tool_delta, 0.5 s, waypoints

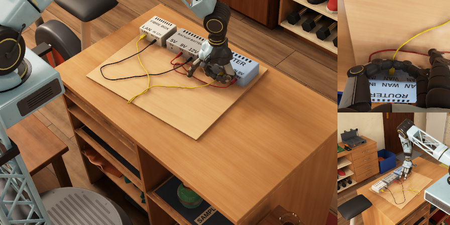R 66 1346 1436, -3 100 2, -81 -4 59, 0, tips 0 -15 158, 30 98 175, 0 6 160, -30 104 173. Camera 1380, -6 72 69, 100 8 0

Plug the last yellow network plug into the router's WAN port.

R496499499500500500500t500505497i500500500m500490494r500503498
